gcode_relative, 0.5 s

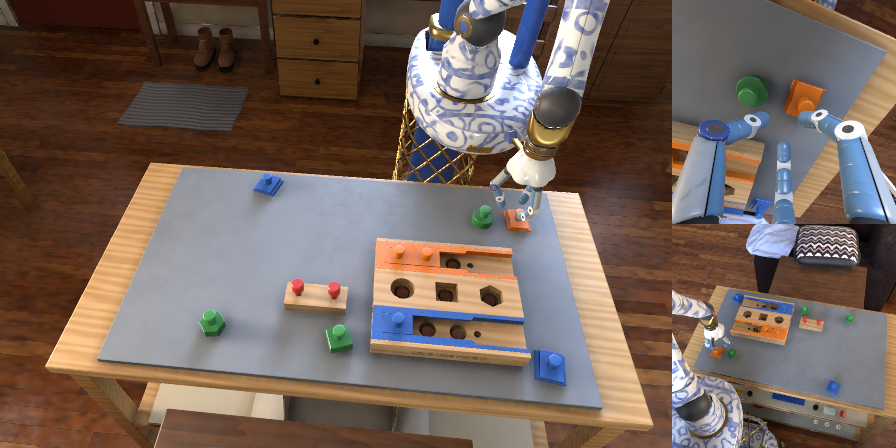R 410 97 88, 1 0 -100, 20 98 0, 38, tips 0 -27 146, 23 13 147, -23 13 146. Base. Camera 1153 -220 843, -65 -6 -76, -10 99 1

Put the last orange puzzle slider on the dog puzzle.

G91 G1 X-17.4 Y23.6 Z-14.8 A0.0 B-0.2 C15.6 S38.1
